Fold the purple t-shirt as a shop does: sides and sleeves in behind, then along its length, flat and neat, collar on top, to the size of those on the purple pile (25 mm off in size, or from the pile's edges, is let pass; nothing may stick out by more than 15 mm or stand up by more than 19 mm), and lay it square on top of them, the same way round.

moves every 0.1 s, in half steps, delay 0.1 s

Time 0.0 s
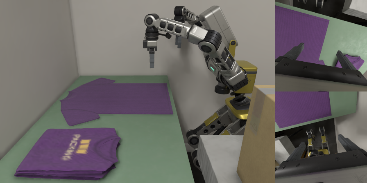C522 R565564606500600500505500600110e607532661 L517571520500600500495500400110e580538492

hold
B504500500
B514500500
B528500500
B542500500
B552500500
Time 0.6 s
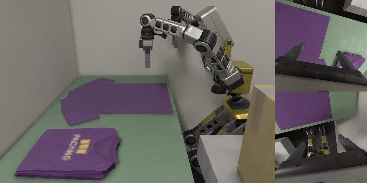C522 R558564607500600500505500600110e601532661 L509571521500600500495500400110e574538492

B558500500
B561500500
B561500499
B557500499
B549500500
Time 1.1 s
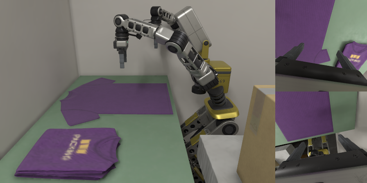C522 R525564608500600500505500600110e570532663 L477571522500600500495500400110e543538494

B538500500
B525500500
B512500500
B502500501
B498500503
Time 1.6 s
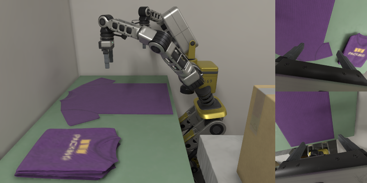C522 R510564609500600500505500600110e552532663 L462571523500600500495500400110e525538495

B499500505
B500500507
B501500509
B501500511
B501500512
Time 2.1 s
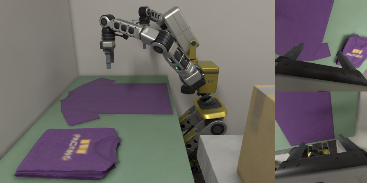C522 R510564607500600500502500600110e550532662 L464571519500600500498500400110e527538493

B500500514
B500500515
B500500516
B500500516
B500500517
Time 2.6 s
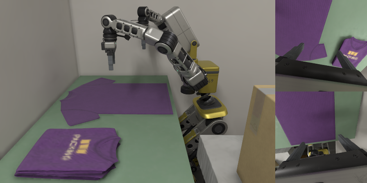C522 R508564603500600500497500600110e546532661 L466571513500600500503500400110e531538491

B500500517
B500500517
B500500517
B500500516
B500500515
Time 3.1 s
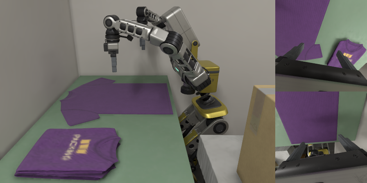C522 R506564598500600500491500600110e540532658 L470571506500600500510500400110e536538487

B500500514
B500500512
B500500510
B500500509
B500500507
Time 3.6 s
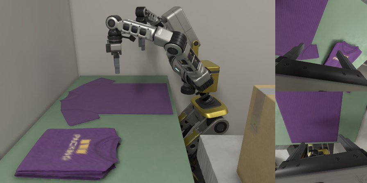C522 R505564594500600500486500599110e536532655 L474571500500600500514500401110e540538485

B500500504
hold
hold
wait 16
R500506500 L500506500
R500520500e500518500 L500520500e500518500
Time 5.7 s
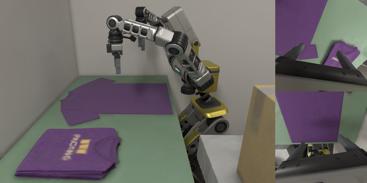C522 R505564593500600500485500599110e535532655 L474571499500600500515500401110e541538484

R500536500e500536500 L500536500e500536500
R500546500e498546501 L500546500e499546498
R500550500e499544503 L500550500e500544496
R500546500e498542501 L500546500e501542497
R500536500e501540497 L500536500e499540503
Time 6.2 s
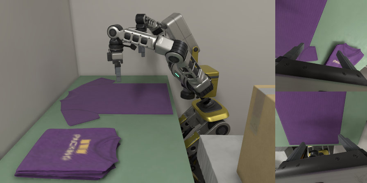C522 R505576593500600500485500599110e534543655 L474583499500600500515500401110e542549483

R500522500e502532496 L500522500e498532508
hold
hold
hold
hold
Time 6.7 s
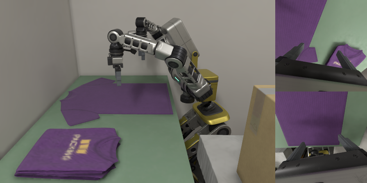C522 R505579593500600500485500599110e535547655 L474586499500600500515500401110e542553484

L500500500
R500500500 B500500503
L500500500 B500500514
B500500529
L501500497 B500500544
R499500498 B500500555
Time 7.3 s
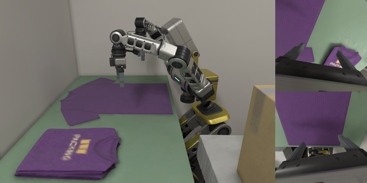C522 R504579588500600500479500598110e531547652 L479586493500600500521500402110e545553482

L501500497 B500500564
B500500570
R502500499 L502500499 B500500573
B500500572
B500500567
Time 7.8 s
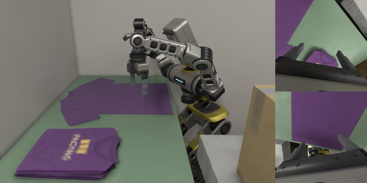C522 R502579566500600500456500590110e513547636 L502586468500600500545500411110e568553475

B500500559
B500500548
B500500535
L498500501 B500500521
R498500501
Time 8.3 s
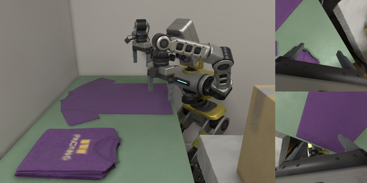C522 R504579551500600500440500580110e501547620 L522586454500600500560500420110e588553473

L497502502
R499500503
hold
R500500500
hold
hold
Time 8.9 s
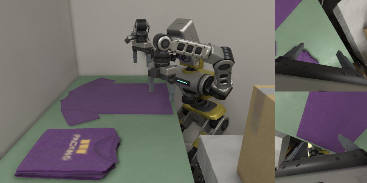C522 R504579551500600500439500580110e501547619 L522586454500600500561500421110e589553473

R492502495500510500460 L502504508502498499460
R485506491500520500460 L503508517502494499460
R482508485500526500460 L505510520502492499460e511504491
R482508485500526500467 L505510520503494498473e511508487
R480508486500526500500 L505510520503494498500
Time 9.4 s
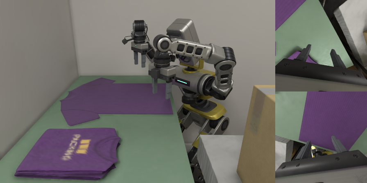C522 R501580548500600500452500588054e501547618 L523588457501600501564501423050e590553472

R480508486500526500500 L505510523503492498500
R479508485500528500500 L505510523503492498500
R478508483500528500500 L504510521504494500500
R476510484500528500500e506496487 L505510523504494500500
R477510486500530500500 L507510524503492498500
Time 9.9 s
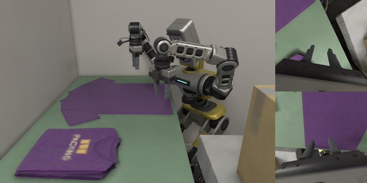C522 R495582544501600500475500597044e500546614 L525590463502600505569502427045e592553471

R476510484498530501500e494502487 L506512522503492498500
R475512482498530501500e483510484 L505512523503492498500
R475512482500530500500e487508482 L505514523503492498500
R475510482501532502500 L506512525503492498500
R475512482501532502500 L505512523503492498500
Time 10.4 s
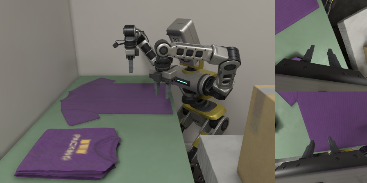C522 R489585540500600500504500600044e499547610 L526594469503600508574503433045e595552471

R473512483500532500500 L505512523504492500500
R472514482500532500500 L506514525504492500500
R471514480500532500500 L507514524503490498500
R471512480498534501500 L506514525503490498500e504508491
R470514481500534500500e487512480 L506514525505492497500e503510489
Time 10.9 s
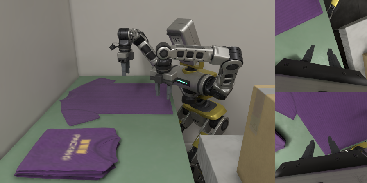C522 R481589535500600500534500594044e498548604 L528597476504599511580504440045e597552470

R471514480500534500500e485514479 L505514523505492497500e503506493
R470516481500534500500 L505512523503492498500
R470516481500534500500 L506514525503492498500
R469516479500534500500 L507514524504490500500
R469516479498534501500 L505514523504490500500
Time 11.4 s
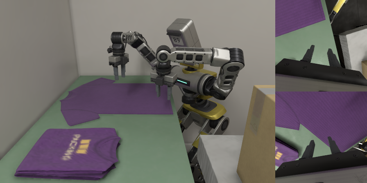C522 R473593530500600500562499578044e495551598 L529601482505599515584504446045e598553469

R470516478498534501500 L506514522505492497500
R469518479500534500500e487520471 L505514523505492497500
R466518479500534500500e487522471 L505516523503490498500e503506493
R465518477494534501500e490516483 L505514523503490498500e503510489
R465518474487534506500e485516495 L506514522503490498500e501510490
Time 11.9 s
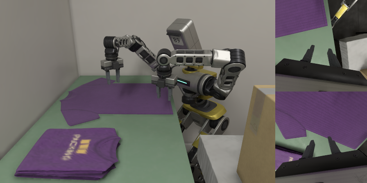C522 R464597524500600499584500554044e493555590 L531605489505598520589504454045e599554468

R465518474484534505500e480520503 L506514522503492498500
R464518475483532503500 L505516523505492497500
R464518475484532505500 L504514521506490499500
R464518475484532505500e482518502 L505516520503490498500
R464518475483532503500e482520502 L505514520503492498500
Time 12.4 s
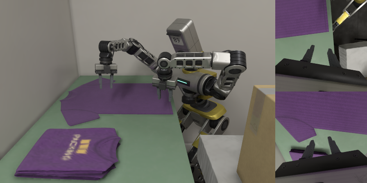C522 R455602517494599486596509525044e489559589 L532609494505597524592504462045e600555466

R462520476483534503500 L504514521503492498500
R464520475484534505500 L505516520504492500500
R464518475484532505500 L505516520504490500500
R462518476486530504500e487522494 L505514520505490497500
R462520476486530504500 L504514518503492498500
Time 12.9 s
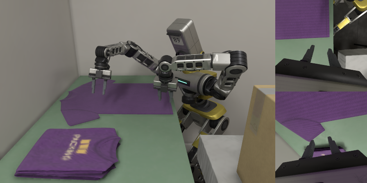C522 R445607511484596475599514493044e486563588 L533613500505596528595504470045e600555466

R462520476484532505500 L504514518503492498500
R462518476484532505500 L504514518503492498500
R463520478486530504500 L503514517503492498500
R463520478486530504500 L503514517504492500500
R463518478486530504500e492522486 L506514517504492500500
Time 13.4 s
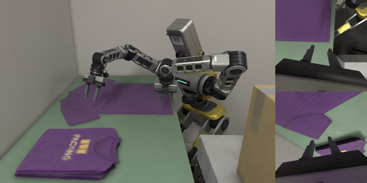C522 R434613504473591469592514463044e484568585 L534617505504595531597503478045e600555466

R463518478486528504500 L505514516503492498500
R461520479486528504500 L502514515503492498500
R464518480486528504500 L503514517503492498500
R466518479486528504500 L505512516503492498500
R464518480486528504500e497528476 L504512514503492498500e500496504
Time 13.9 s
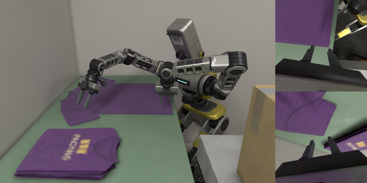C522 R424618499461586466578510438044e483573580 L536621509503594534599502485045e600556466

R467520480488526503500e498532473 L503512512503494498500
R466518483488526503500 L503512512503494498500
R466516483489526505500 L504512514504492500500
R468516482489524505500 L504512514504492500500
R470518481488522503500 L503512512502494499500
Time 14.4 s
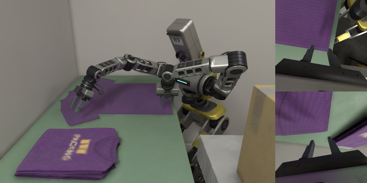C522 R414623493450580468558504419044e484582570 L537624513502592538600501493045e600556466

R470516486489522502500 L502512511502496499500
R480510491494514501500 L501506506502496499500
hold
hold
hold
R498518501 L500520500
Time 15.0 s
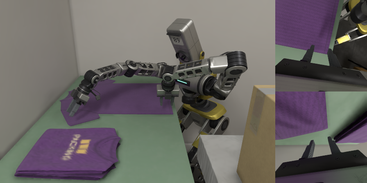C522 R410626491446578469549500413044e486588564 L537626515502592539600500496045e600556466

R499538503 L500538500
R499548503 L500546500
R499542503 L500542500e483506499
R500526500 L500526500
hold
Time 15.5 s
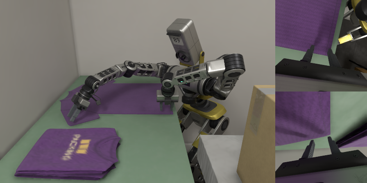C522 R410634492446578469549500413044e484590566 L537635515502592539600500495045e597558465

R500500500
hold
L500500500
R500502500 L500502500
R500506500
R500508500 L500504500
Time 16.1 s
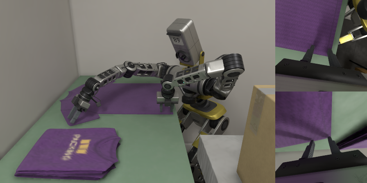C522 R410636491446578469549500413044e483590566 L537636515502592539600500495045e596558465

R500508500
R500508500 L500502500
R500508500 L500502500
R500512500 L500504500
R500512500500500500500 L500506500
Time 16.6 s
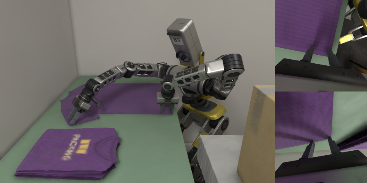C522 R410637491445578469549500413044e483591566 L537637515502592539600500495045e596558465

L498506501
L497506499
L499506498
R498512501502500499494 L499506498500500500494
R499512503 L497506499
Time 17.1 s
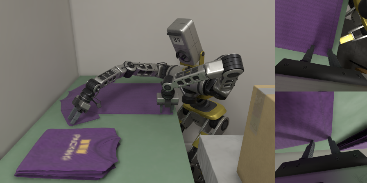C522 R410637492445577468549500413043e483590567 L537637515502592539600500495045e595558464

R498512504501500497494 L495506499500500500493
R497514507 L493506500
R497512507502500499495 L493506500500500500495
R497512507 L493504500
R497514507502500499494 L493504500500500500494
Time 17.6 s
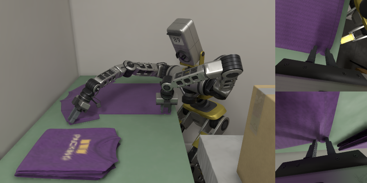C522 R410637493445577468549500413028e482590568 L536637515502592539600500496028e595558464

R495514508 L494506501
R497514507502500496495 L493506500496500498494
R495514508 L493504500
R497512507502500499494 L493504500499500498494
R495514508 L493506500
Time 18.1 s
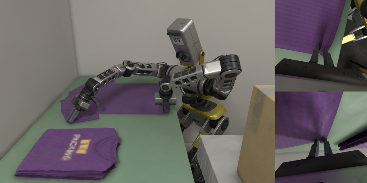C522 R409637494445577468549500413011e482590569 L534637515502592539600500495011e593559465

R497514507502500499496 L493506500500500500497
R497512507 L493504500
R497514507 L493506500
R495514508 L491506501
R495514508
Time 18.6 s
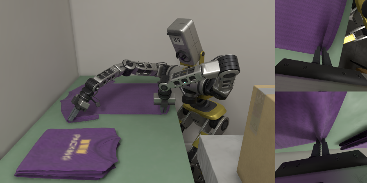C522 R408637495444577468550500413006e481589570 L533637515502592539600500495007e592559465

L496506500
hold
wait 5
R499510503
R499492505501500497500 L498496501497500499500
R500472507499500498500e494492513 L499484503496500500500
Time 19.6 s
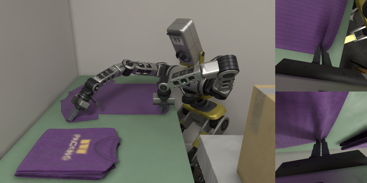C522 R408637496445577468550499413005e481589571 L532637515502592539600500495006e591559466

R500454512497500499495 L500476507494500501495
R502448515496500500500 L501474509494500501500
R501448521 L499474510496500500500
R501452525497500499500 L500474512496500500500
R502454529496500500500 L502476515495500499500
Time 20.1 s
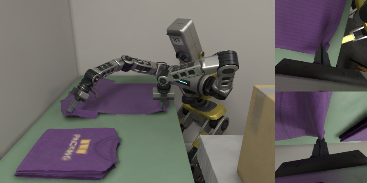C522 R408623501445576466550497413004e479582579 L532630517501594534600500495003e592555469

R500458535496500500500 L502478518495500499500
R501460539496500500500 L501478521496500500500
R503462543496500498500 L500480523494500501500
R503462547496500498500 L501480525
R501466551496500500500 L501482525496500500500e496480528
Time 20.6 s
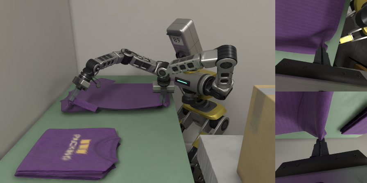C522 R408612512445575463550493413004e478574592 L532624523501596529600500495003e592550474

R502470553 L501484528496500500500
R502472557497502499500 L500486531493500500500
R502476560496500498500 L501488532
R503480562496500500500e498504569 L501488532496502500500
R504482563496500500500 L502490534496500500500
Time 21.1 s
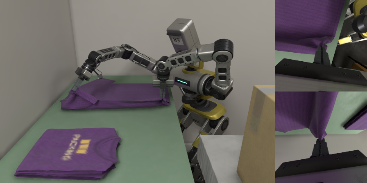C522 R409606526445574460550491414004e478571606 L533621531501597525600500495003e591546481

R503484566496500500500 L504492533496500500500
R503490566497500499500 L502494534496500500500
R503496566497500499500 L500496535495500499500
R501498567496500500500 L500498535495500499500
R502500564496500500500 L501500532496500500500
